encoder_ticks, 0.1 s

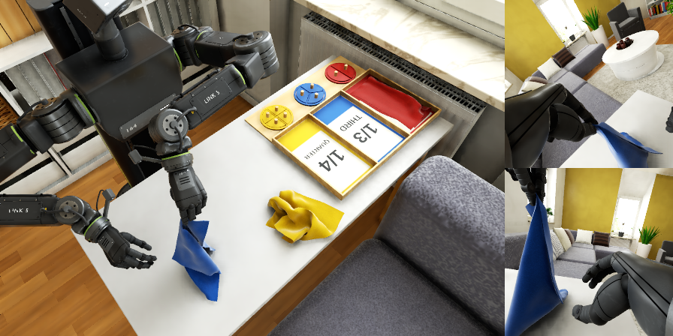R joints 111 93 -128 142 7 -37 117, 456 -243 116, 47 50 -73, 88 -28 37, 34, tips 12 16 104, 20 63 105, 5 62 105, -8 34 56, -18 33 50. L joints 111 8 -91 95 66 -68 83, 513 -145 238, 12 -22 -97, -95 27 -18, 0, tips 9 -37 104, 15 -42 105, 5 -38 53, -9 -36 47, -18 -35 43. Torso joints 513. Base. Camera 896 -265 926, -45 37 -81, 69 73 -5
3306,3101,592,3666,2127,1626,3376,34,12,16,104,20,63,105,5,62,105,-8,34,56,-18,33,50,3306,2134,1011,3126,2800,1272,2987,0,9,-37,104,15,-42,105,5,-38,53,-9,-36,47,-18,-35,43,513,0,0,2048

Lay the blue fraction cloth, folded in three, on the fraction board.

3286,3044,573,3668,2015,1562,3612,34,12,16,104,20,63,105,5,62,105,-8,34,56,-18,33,51,3306,2134,1011,3126,2801,1272,2987,0,14,-55,96,18,-23,96,5,-37,53,-9,-36,47,-18,-34,44,513,0,0,2048
